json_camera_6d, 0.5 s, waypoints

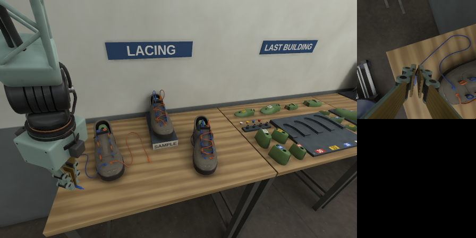R -347 202 520, -24 76 60, 18 -58 80, 5. Camera 585, 3 -82 -56
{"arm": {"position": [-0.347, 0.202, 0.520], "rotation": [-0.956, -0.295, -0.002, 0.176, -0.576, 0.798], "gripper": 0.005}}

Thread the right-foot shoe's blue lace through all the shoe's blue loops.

{"arm": {"position": [-0.334, 0.167, 0.531], "rotation": [-0.914, -0.138, -0.380, -0.235, -0.583, 0.778], "gripper": 0.000}}
